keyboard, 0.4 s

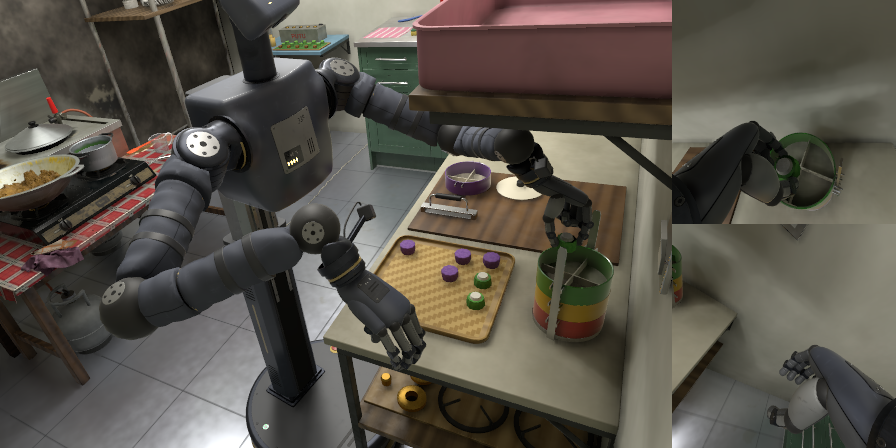R 8 587 541, 0 100 0, 80 0 -60, 47, tips 15 16 124, 21 78 125, 4 79 125, -12 79 122, -28 81 109. L 378 628 805, -5 96 -28, -100 -5 0, 18, tips 15 -23 124, 15 -69 125, 6 -43 69, -10 -41 61, -22 -40 55. Base. Camera 833, -8 55 83, 99 14 0

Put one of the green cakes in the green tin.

L> d16 f23 s45 x15
